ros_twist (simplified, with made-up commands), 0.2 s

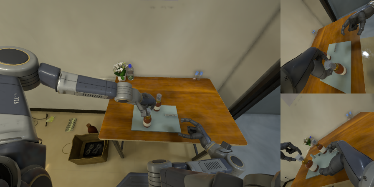R 387 -215 128, 34 90 -26, 93 -36 0, 70, tips 15 4 125, 24 89 125, 6 89 125, -10 41 66, -21 39 60. L 456 -28 178, 2 -2 -100, -58 82 -3, 16, tips 15 -26 124, 16 -69 126, 6 -45 63, -10 -43 56, -22 -41 51. Base. Camera 112 3 692, 67 2 -74, 3 -100 0

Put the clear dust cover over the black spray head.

right_twist: {linear: {x: 0.000, y: 0.000, z: 0.000}, angular: {x: 0.00, y: 0.00, z: 0.00}}
right_gripper: {position: 0.070}
right_thumb: {thumb_x: 0.000, thumb_y: 0.000, thumb_z: 0.000}
right_index: {index_x: 0.000, index_y: 0.000, index_z: 0.000}
right_middle: {middle_x: 0.000, middle_y: 0.000, middle_z: 0.000}
right_ring: {ring_x: 0.000, ring_y: 0.000, ring_z: 0.000}
right_little: {little_x: 0.000, little_y: 0.000, little_z: 0.000}
left_twist: {linear: {x: 0.001, y: -0.001, z: -0.039}, angular: {x: 0.00, y: 0.00, z: 0.00}}
left_gripper: {position: 0.001}
left_thumb: {thumb_x: 0.002, thumb_y: 0.014, thumb_z: 0.005}
left_index: {index_x: -0.005, index_y: -0.012, index_z: -0.001}
left_middle: {middle_x: 0.000, middle_y: 0.000, middle_z: 0.000}
left_ring: {ring_x: 0.000, ring_y: 0.000, ring_z: 0.000}
left_little: {little_x: 0.000, little_y: 0.000, little_z: 0.000}
cmd_vel: {linear: {x: 0.000, y: 0.000}, angular: {z: 0.00}}
